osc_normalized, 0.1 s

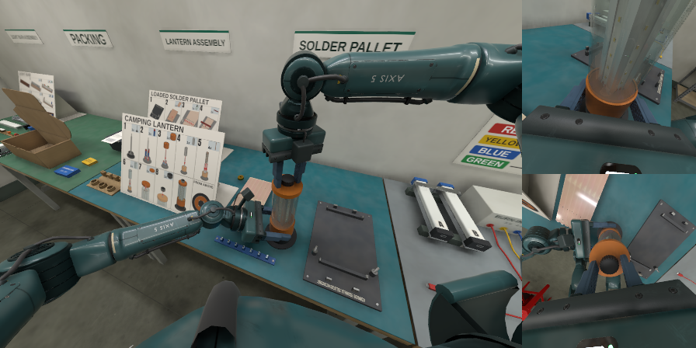R 393 -128 1013, -1 1 -100, 17 -99 -1, 40. L 394 -133 832, -10 -94 -32, -99 11 -1, 70. Base. Camera 113 -15 1278, 75 -14 -64, -18 -98 0

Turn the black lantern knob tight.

[0.000, 0.000, 0.000, -0.001, 0.003, 0.337, 0.27, 0.000, 0.000, 0.000, 0.000, 0.000, 0.000, -0.09, 0.000, 0.000, 0.000]
